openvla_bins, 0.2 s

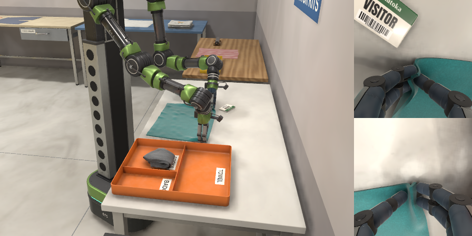R 124 93 1541, 1 90 43, -31 41 -86, 12, tips 0 -17 145, 12 13 147, -12 11 147. L 191 -66 1841, 1 91 42, -19 42 -89, 0, tips 0 9 144, 12 -4 147, -12 -3 146. Base. Camera 762, 0 -90 -43

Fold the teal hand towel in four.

128 128 128 128 128 128 7 128 130 127 128 126 128 128 126 128 128 128 128 128 128 128 0 128 128 128 128 128 128 128 128 128 128 128 128
